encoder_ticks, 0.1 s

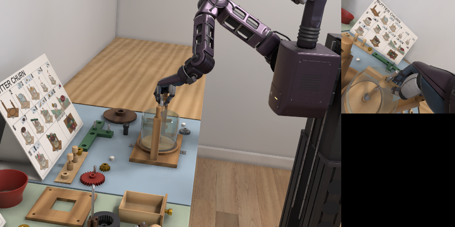R joints 124 15 -132 121 62 -70 131, 491 -50 168, 12 -2 -99, 93 -34 12, 3, tips 13 30 104, 21 45 106, 6 48 105, -8 36 47, -18 35 43. Torso joints 695. Base. Camera 606 1352 710, -10 -92 -38, -99 6 10
3455,2223,546,3420,2759,1250,3534,3,13,30,104,21,45,106,6,48,105,-8,36,47,-18,35,43,695,0,0,2048

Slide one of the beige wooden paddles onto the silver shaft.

3414,2213,530,3416,2714,1245,3569,0,16,44,99,19,38,103,5,42,102,-8,36,47,-18,35,43,694,0,0,2048
